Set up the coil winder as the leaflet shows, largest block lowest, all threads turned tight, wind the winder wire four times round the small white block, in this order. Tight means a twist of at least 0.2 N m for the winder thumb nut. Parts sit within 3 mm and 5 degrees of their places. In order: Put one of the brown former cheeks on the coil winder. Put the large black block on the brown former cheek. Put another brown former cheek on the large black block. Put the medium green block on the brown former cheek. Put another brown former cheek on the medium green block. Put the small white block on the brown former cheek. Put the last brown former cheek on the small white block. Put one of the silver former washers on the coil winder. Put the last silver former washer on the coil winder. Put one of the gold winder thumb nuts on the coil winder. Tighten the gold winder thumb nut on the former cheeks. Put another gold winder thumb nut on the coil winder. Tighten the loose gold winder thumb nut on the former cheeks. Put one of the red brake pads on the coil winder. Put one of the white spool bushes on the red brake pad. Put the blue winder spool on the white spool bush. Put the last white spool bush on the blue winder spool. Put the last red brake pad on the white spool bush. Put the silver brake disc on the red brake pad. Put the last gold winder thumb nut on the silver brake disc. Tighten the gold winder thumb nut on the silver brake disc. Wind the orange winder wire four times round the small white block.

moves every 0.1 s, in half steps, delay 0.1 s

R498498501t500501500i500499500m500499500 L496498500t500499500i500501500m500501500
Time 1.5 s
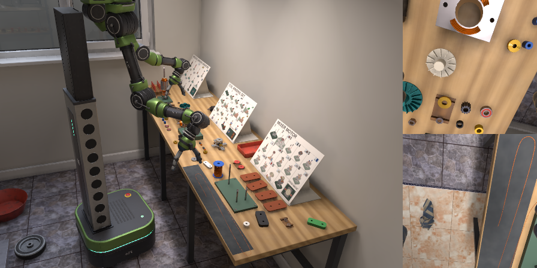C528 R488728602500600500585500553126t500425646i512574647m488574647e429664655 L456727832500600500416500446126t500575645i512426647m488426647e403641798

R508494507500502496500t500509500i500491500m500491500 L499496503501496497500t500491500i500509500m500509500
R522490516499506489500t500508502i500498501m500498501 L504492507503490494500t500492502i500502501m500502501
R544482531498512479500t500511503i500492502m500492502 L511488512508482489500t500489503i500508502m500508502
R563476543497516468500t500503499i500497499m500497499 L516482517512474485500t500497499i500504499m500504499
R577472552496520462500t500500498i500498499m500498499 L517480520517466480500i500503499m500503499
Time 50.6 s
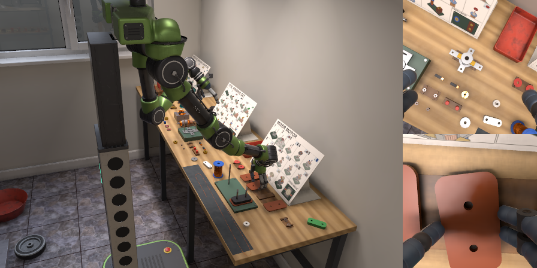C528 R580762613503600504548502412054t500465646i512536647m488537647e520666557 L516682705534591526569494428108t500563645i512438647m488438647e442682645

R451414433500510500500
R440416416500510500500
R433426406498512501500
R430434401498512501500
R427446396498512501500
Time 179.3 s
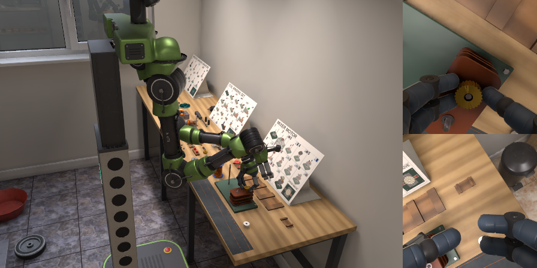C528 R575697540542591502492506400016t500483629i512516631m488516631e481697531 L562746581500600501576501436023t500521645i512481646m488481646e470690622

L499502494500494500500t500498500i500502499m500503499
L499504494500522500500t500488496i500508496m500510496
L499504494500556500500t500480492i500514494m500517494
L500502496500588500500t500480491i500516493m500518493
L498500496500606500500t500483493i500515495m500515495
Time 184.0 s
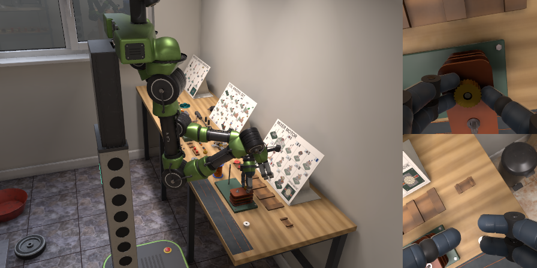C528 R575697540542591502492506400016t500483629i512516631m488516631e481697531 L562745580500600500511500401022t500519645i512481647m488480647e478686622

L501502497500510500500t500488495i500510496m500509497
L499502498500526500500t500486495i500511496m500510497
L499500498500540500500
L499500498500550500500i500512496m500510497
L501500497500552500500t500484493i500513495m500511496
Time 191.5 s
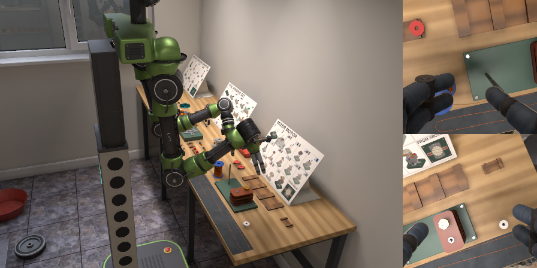C528 R566699563534594507509504401083t500450646i512550647m488550647e479697533 L544720628518598499508497400032t500525645i512476647m488476647e454696637

R445524628500478509500t500511500i500489500m500489500 L451458625502470490500
R445524628500480509500t500511500i500488500m500489500 L452458627503470489500
R446524630498480510500t500512500i500488500m500488500 L452458627503470489500
R444524631498480510500t500511500i500488500m500488500 L452458627503470489500
R446524630497480508500t500504499i500497499m500497499 L450460628504470491500
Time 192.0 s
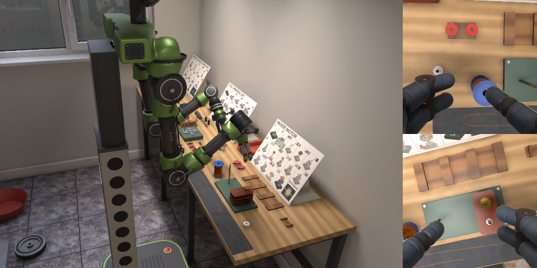C528 R555704590526596509523503403050t500466646i512533647m488533647e478697535 L535711654525597503528496404032t500525645i512476647m488476647e445697640

R444526631497480508500t500502500i500498500m500498500 L450460628504470491500
R446524630499480507500t500503499i500498499m500498499 L449460626506468490500
R446524630497480508500t500505499i500496499m500496499 L449460626506468490500
R446526630498482510500t500501500i500499500m500499500 L452462627508466489500
R444526631497482508500t500503500i500498500m500498500 L451464625508466489500
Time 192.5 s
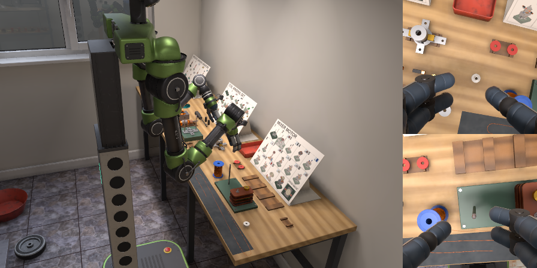C528 R544708617520598510536502407038t500473645i512527646m488528646e483697541 L525703680531594511548495412032t500525645i512476647m488476647e443697642

R444528631497482508500t500500501i500501501m500501501 L454470619508464489500
R443526629497480508500t500499500i500499500m500499500 L459476603508466489500
R445526628497480508500 L469486575507470492500
R445526628497480508500t500499500i500499500 L479496550506476495500
R446528630497480508500m500499500 L480500535504480495500
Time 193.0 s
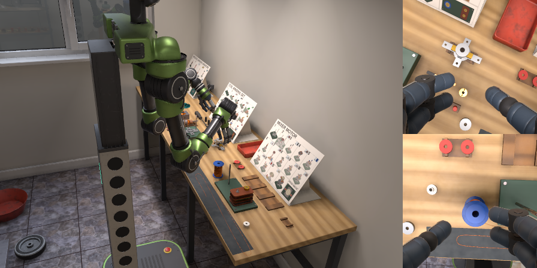C528 R533714644513599508548501412038t500472645i512527646m488528646e489694554 L517697702534591523566494425032t500525645i512476647m488476647e443697645

R446528630497480506500 L475502538504482498500
R446530630495480507500 L463500554502480499500
R446530630495480507500 L454502567500478500500
R446530630495478507500 L450502573500478500500
R447530627495478507500 L453500570501478502500
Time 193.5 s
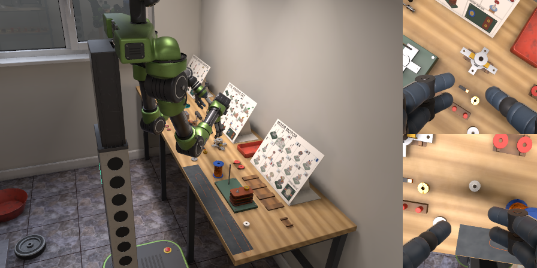C528 R522720671507600505559500419038t500472646i512527646m488527646e493686573 L511698713531591528576494435032t500525645i512476647m488476647e442697646

R450530621495478507500 L462500556503482501500
R456530606495478507500 L469500544503486501500
R467526578495480507500 L472500537502488499500
R477520551496482505500 L470500543500486500500
L464500555500482500500
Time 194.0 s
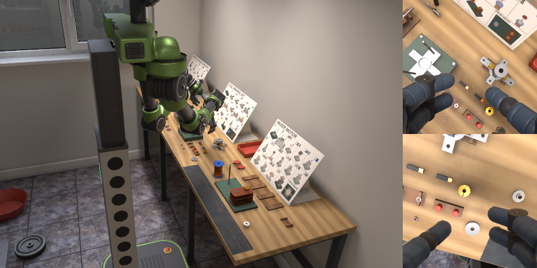C528 R513726693501600501571500429038t500472646i512527646m488527646e496671595 L503698725528591532583494444032t500525645i512476647m488476647e442696650

L456500566501478502500
L450500573501476502500
L453498570502478499500
R499500494501500502500 L462500556500482500500
L471500540500486500500
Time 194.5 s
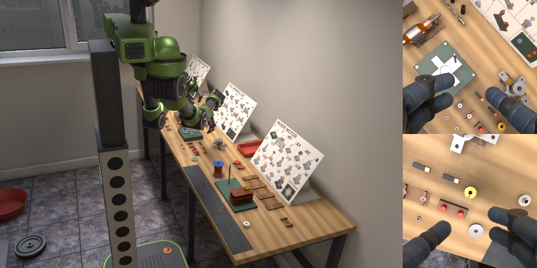C528 R513727696500600500573500432038t500472646i512527646m488527646e497666599 L495698739523591535590494457032t500525645i512476647m488476647e442695655

L483500520501492502500
hold
hold
R497498495
hold
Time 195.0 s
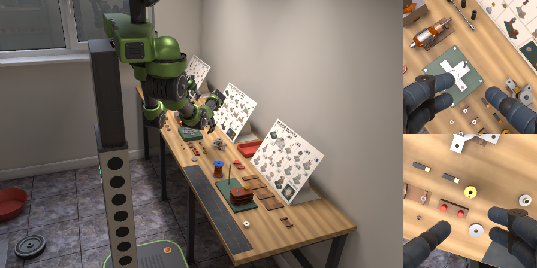C528 R513727696500600500573500432038t500472646i512527646m488527646e497666599 L492698743521591537592495461032t500525645i512476647m488476647e442695658

L499500498
R497504495 L499506498
R497516495e500490525 L499516498e499512516
R499532494e500508525 L500534496e501530515
R499550494e500524525 L500552496e500546513
R499564494e500528525 L500564496e498554510
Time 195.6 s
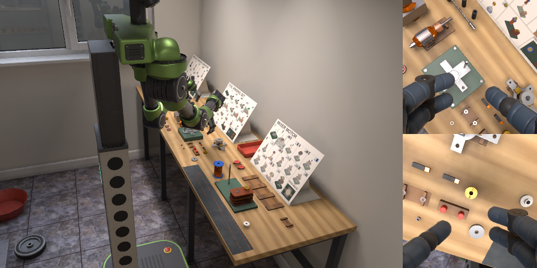C528 R513729696500600500573500432038t500472646i512527646m488527646e497667599 L492700743521591537592495461032t500525645i512476647m488476647e442697658

R497568495e500528525 L499568498e498554510
R497564495e500528525 L498562496e499554512
R497558495e500530525 L498560496e500554513
R499554494e500530522 L500556496e501554515
R499554494e500530522 L500556496e501554515
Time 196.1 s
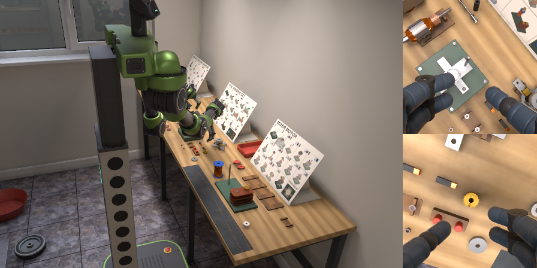C528 R513742696500600500573500432038t500472646i512527646m488527646e497678599 L492713743521591537592495461032t500525645i512476647m488476647e442708657

R499556494e500530522 L501556497e501552515
R497554495e500530522 L499556498e501552515
R497552495e500530522 L499554498e501552515
R497542495e500532521 L498544496e501550520
R497528495e500520521 L500528496e502538521
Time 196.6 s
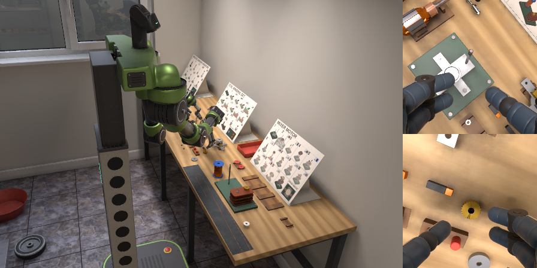C528 R513754696500600500573500432038t500472646i512527646m488527646e497690600 L492724743521591537592495461032t500525645i512476647m488476647e442720657

hold
hold
hold
R499504494 L498502496
R497518495
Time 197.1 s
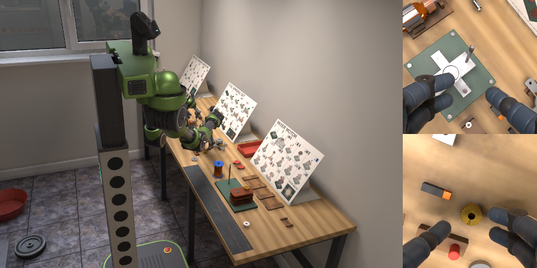C528 R513757696500600500573500432038t500472646i512527646m488527646e497695599 L492727743521591537592495461032t500525645i512476647m488476647e443725658

R497532495
R496542493
R496540493
R498528492
hold
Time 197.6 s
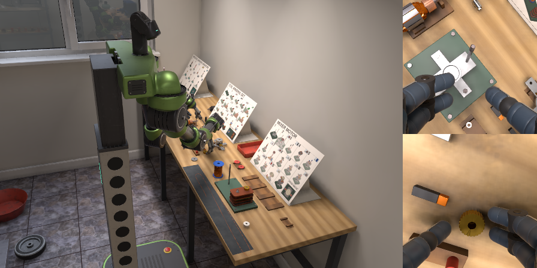C528 R512764696500600500573500432038t500472646i512527646m488527646e497695600 L492728743521591537592495461032t500525645i512476647m488476647e442725658

hold
Rt500504500i500496500m500496500
Rt500505500i500495500
Rt500505500m500495500
Rt500505500i500495500m500495500
Rt500505500i500495500
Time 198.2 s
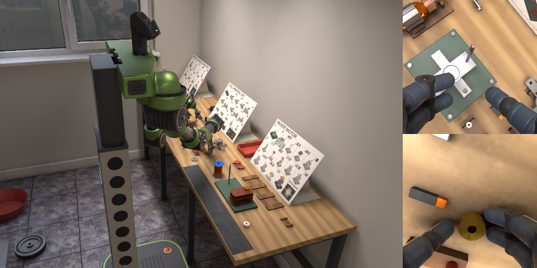C528 R513764696500600500573500432030t500476646i512523646m488523646e497694600 L492728743521591537592495461032t500525645i512476647m488476647e442725658

Rt500505500m500495500
Rt500505500i500495500m500495500
Rt500505500i500495500
Rt500501500i500499500m500499500
Rt500504498i500498499m500498499
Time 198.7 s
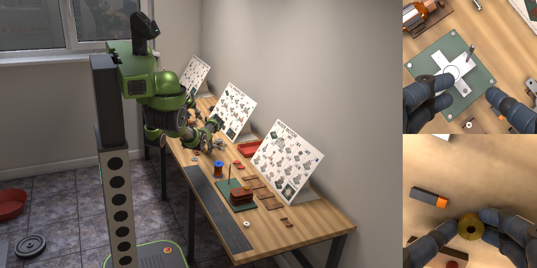C528 R512764696500600500573501432021t500480646i512517647m488518647e497694600 L492728743521591537592495461032t500525645i512476647m488476647e442725658

Rt500507497i500496498m500495498
Rt500510497i500494498m500494498
Rt500509497i500494498
Rm500494498
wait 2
R496498493 L501498497
R496492493e499462523 L499492498e500488513
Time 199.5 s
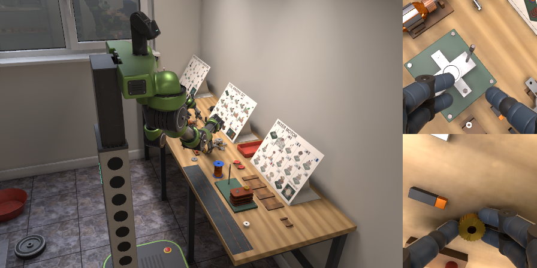C528 R513765696500600500573500432019t500482645i512517646m488517646e497694600 L492728743521591537592495461032t500525645i512476647m488476647e442725658

R497480495e500452525 L499480498e500476513
R497466495e501438524 L498468496e499462512
R497452495e501428524 L500456496e500452513
R498442492e500424522 L500444496e501444515
R498432492e500422521 L500434496e501440520
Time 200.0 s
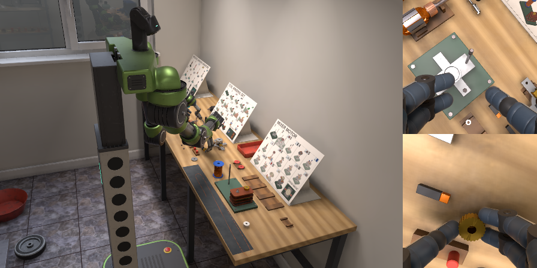C528 R512759696500600500573500432019t500482645i512517646m488517646e497690600 L492722743521591537592495461032t500525645i512476647m488476647e442721658

R498430492e500420521 L499432498e501438520
R497436495e500416522 L499438498e500438518
R497442495e500416525 L499442498e500440513
R497442495e500416525 L500444496e500442513
R497444495e500416525 L500446496e499442512
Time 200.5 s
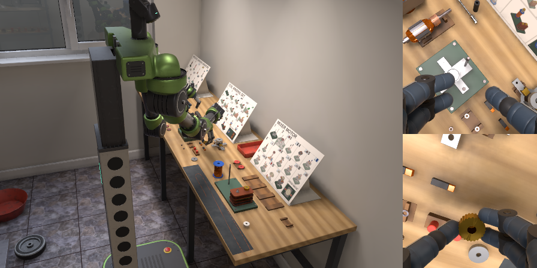C528 R512747696500600500573500432019t500482645i512517646m488517646e497679600 L492709743521591537592495461032t500525645i512476647m488476647e443709659

R498442492e500416525 L500446496e500442513
R498442492e500416525 L498444496e500440513
R498442492e500414525 L498446496e500440513
R499442494e500414525 L498444496e500440513
R497446495e501414527 L500446496e500440513
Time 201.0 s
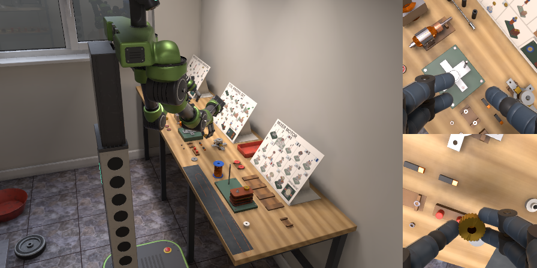C528 R513735695500600500573500432019t500482645i512517646m488517646e497668600 L492698743521591537592495461032t500525645i512476647m488476647e443698659

R497444495e501416527 L501444497e499440516
R496446493e501416527 L501446497e501442515
R496444493e500416525 L499446498e499442516
R498444492e501416527 L498446496e498442514
R498444492e501414527 L498446496e498442514
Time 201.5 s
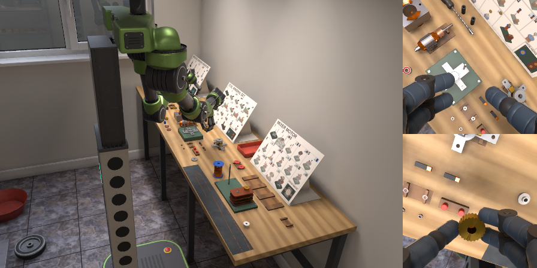C528 R512724696500600500573500432019t500482645i512517646m488517646e497657599 L492687743521591537592495461032t500525645i512476647m488476647e443687659

R498442492e501414527 L500446496e498440514
R498442492e501412527 L500444496e499440516
R497442495e501412527 L500444496e499440516
R497444495e501412529 L500444496e500440518
R497446495e501412529 L500448496e499442516
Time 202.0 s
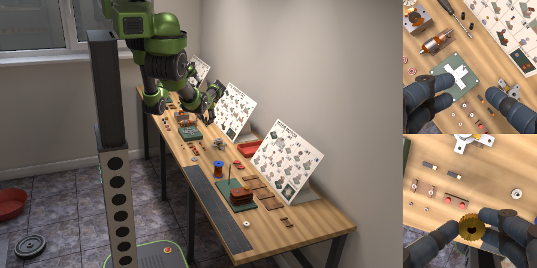C528 R513713696500600500573500432019t500482645i512517646m488517646e497646599 L492676743521591537592495461032t500525645i512476647m488476647e443675659

R496452493e501412529 L498454496e499442512
R498462492e502416530 L498464496e498448510
R498474492e502430530 L498476496e499462512
hold
hold
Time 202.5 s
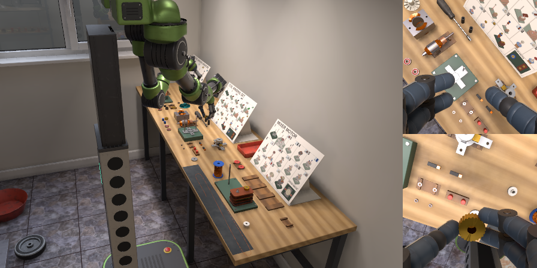C528 R513705696500600500573500432019t500482645i512517646m488517646e497636600 L492668743521591537592495461032t500525645i512476647m488476647e442665658

hold
hold
R504496473500498500500
R512498449500494500500
R523506418502492499500
R531512396502492499500
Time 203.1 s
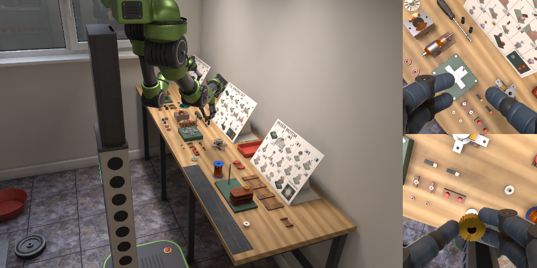C528 R514705692500600500575500433019t500482645i512517646m488517646e497638597 L492668743521591537592495461032t500525645i512476647m488476647e442665658

R537522377500492500500
R539528369500492500500
R541532363500492500500
R541532363498492501500t500507498i500493498m500493498
R541534363497492499500
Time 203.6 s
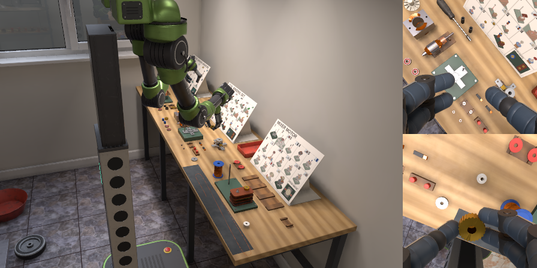C528 R521710668500600501578501438019t500482645i512517646m488517646e496653578 L492668743521591537592495461032t500525645i512476647m488476647e442665658

R541534363497492499500
R541536363499492498500
R542536365500492500500
R540538366
R540538366498494501500
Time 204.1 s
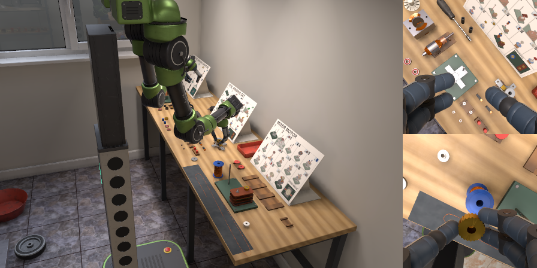C528 R530716641500600501582500442019t500481645i512517646m488517646e493661560 L492668743521591537592495461032t500525645i512476647m488476647e442665658

R540538366498494501500
R540538366497492499500
R540540366499492498500
R540542366499492498500
R540544366500492500500
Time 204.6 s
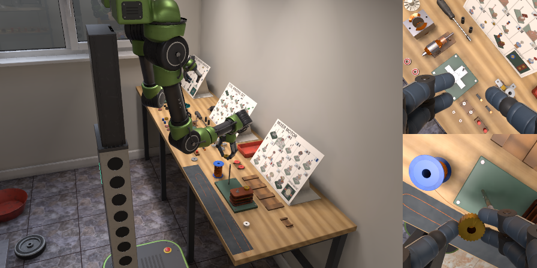C528 R538724614500600501584500446019t500481645i512517646m488517646e488665546 L492668743521591537592495461032t500525645i512476647m488476647e442665658

R541544368498492501500
R541544368498492501500
R540546370497492499500
R535546382497492499500
R531544400497492499500
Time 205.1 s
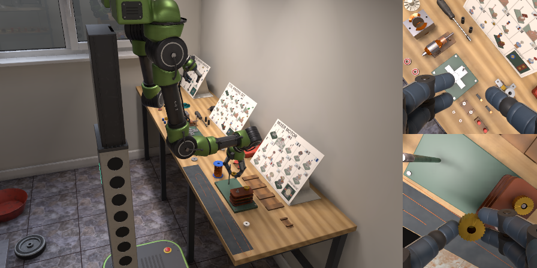C528 R546733588500600501587501451019t500481645i512517646m488517646e486666539 L492668743521591537592495461032t500525645i512476647m488476647e442665658

R520542431
R513538459499496498500
R505528484
R501516493499498498500
hold
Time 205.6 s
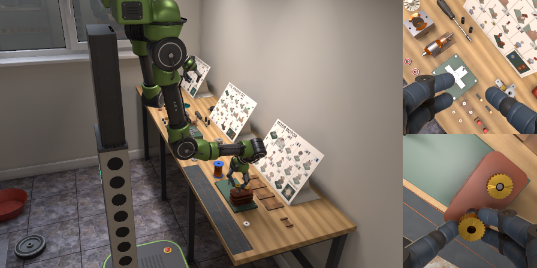C528 R550740577500600501589500454019t500481645i512517646m488517646e487666538 L492668743521591537592495461032t500525645i512476647m488476647e442665658

hold
L500500496
R501502497
R501504497
R501508497
R501512497
R500516496
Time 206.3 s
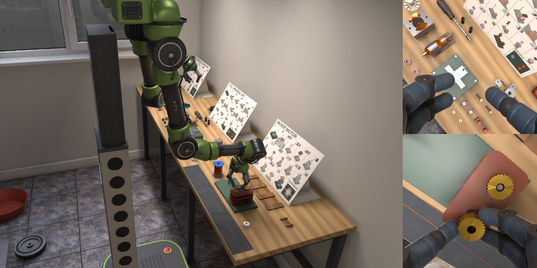C528 R550741577500600500589500454019t500481645i512517646m488517646e487666538 L492668743521591537592495461032t500525645i512476647m488476647e442665658

R500516496
R500516496
R501514497
hold
hold
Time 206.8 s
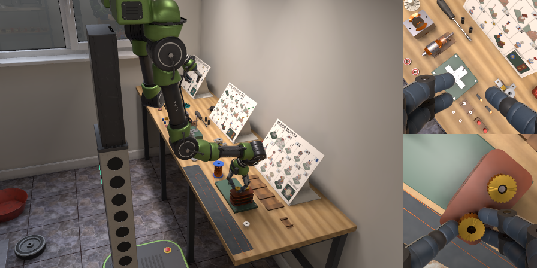C528 R550744577500600500589500454019t500481645i512517646m488517646e488666538 L492668743521591537592495461032t500525645i512476647m488476647e442665658

R499502498
hold
hold
R499500498500540500500t500504499i500497499m500497499
R500500500500580500500t500499500i500499500m500499500
R500498500500614500500t500501500
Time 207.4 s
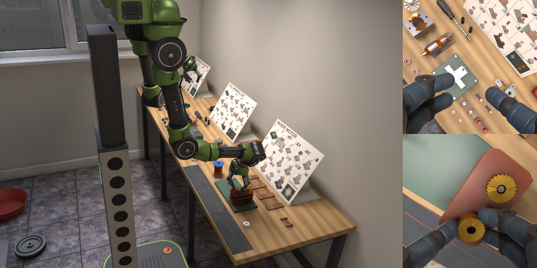C528 R550744577501600500584500446019t500481645i512517646m488518646e487666538 L492668743521591537592495461032t500525645i512476647m488476647e442665658

R500500500501626502500t500501500i500499500
R497500499503630501500
R499502498502630499500
R499502498502632499500
R499502498502630499500m500496499
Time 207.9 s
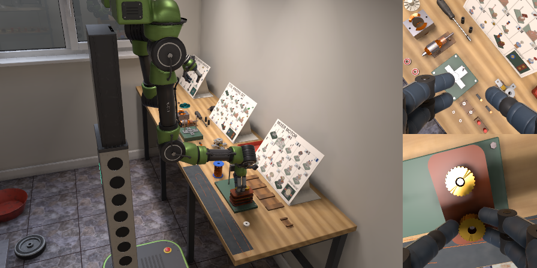C528 R550744577500600499513499401021t500481646i512517647m488519647e475667533 L492668743521591537592495461032t500525645i512476647m488476647e442665658

R499502498502630499500t500502499
R499502498501622497500t500498499i500502499m500499498
R499500498503588496500t500497499i500503499m500500498
R500500500503544496500t500497499i500504499m500501498
R499500498501482497500t500498500m500502500
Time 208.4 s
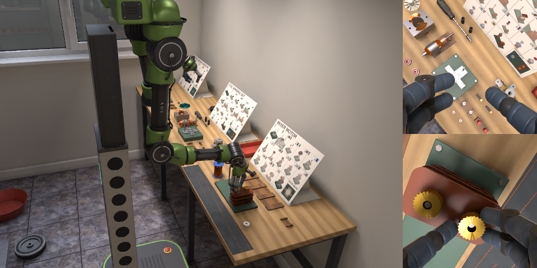C528 R550744577499600500438499421023t500479645i512520646m488519646e464667529 L492668743521591537592495461032t500525645i512476647m488476647e442665658

R498502496500430500500
R500504496500390500500
R501502497500366500500i500500501m500501501
R499502498502352499500m500501501
R499500498503344501500m500501501
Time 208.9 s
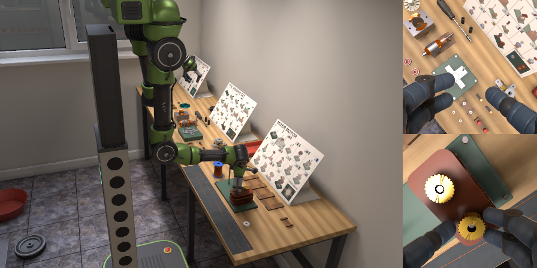C528 R550744577500600499489499401027t500477645i512522646m488521646e468667531 L492668743521591537592495461032t500525645i512476647m488476647e442665658

R499500498501342502500
R498500496501342502500t500500501
R498500496500366504500t500504501i500496500m500496500
R496500497500414504500
R498500496499482503500t500503499i500497499m500497499
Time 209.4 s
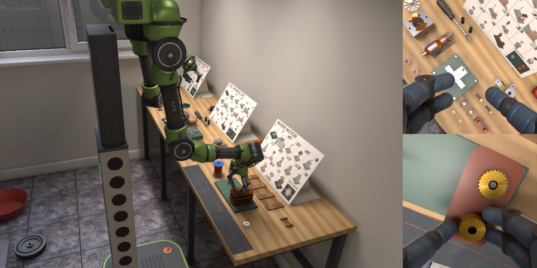C528 R550744577501600501580499440024t500479646i512520647m488520647e484667536 L492668743521591537592495461032t500525645i512476647m488476647e442665658

R498502496498556501500t500507497i500494498m500493498
R501502497500610500500t500501500i500498500m500497500
R501502497500642500500t500502500m500497499
R499502498503654501500t500505499i500498500m500495499
R499502498503658501500t500509497i500495498m500492497
